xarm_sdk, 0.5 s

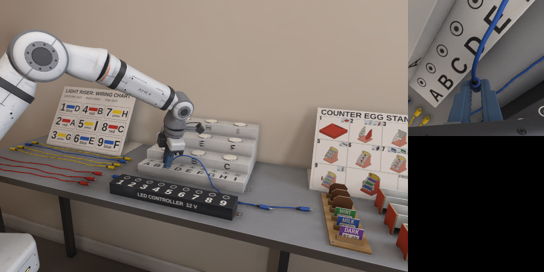R 491 424 77, -21 28 -94, 38 -86 -34, 11. Base. Camera 584 -418 427, 3 96 -29, 100 -3 3
arm.set_servo_cartesian([490.5, 424.4, 77.3, -159.9, 4.0, 25.1])
arm.set_gripper_position(87)
base.move(0.0, 0.0, 0.0)

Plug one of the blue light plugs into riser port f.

arm.set_servo_cartesian([552.7, 429.6, 89.6, -164.0, -20.2, 42.9])
arm.set_gripper_position(0)
